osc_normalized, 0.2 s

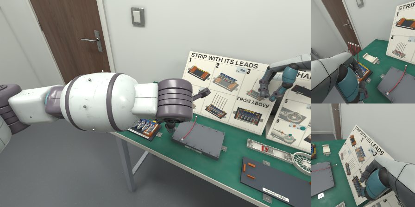R 764 -380 197, -24 19 -95, 94 31 -17, 15, tips 21 40 153, 30 75 154, 6 75 154. L 642 14 114, 13 -17 -98, -77 -64 1, 4, tips 24 -40 133, 27 -76 135, 9 -54 93. Base. Camera 243 9 526, 79 8 -61, 10 -100 0

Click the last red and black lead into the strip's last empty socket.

[0.000, 0.000, 0.000, 0.000, 0.000, 0.000, 0.76, 0.000, 0.000, 0.000, 0.000, 0.000, 0.000, 0.000, 0.000, 0.000, 0.097, -0.264, -0.087, 0.113, 0.105, 0.228, 0.93, 0.000, 0.000, 0.000, 0.000, 0.000, 0.000, 0.000, 0.000, 0.000, 0.000, 0.000, 0.000]
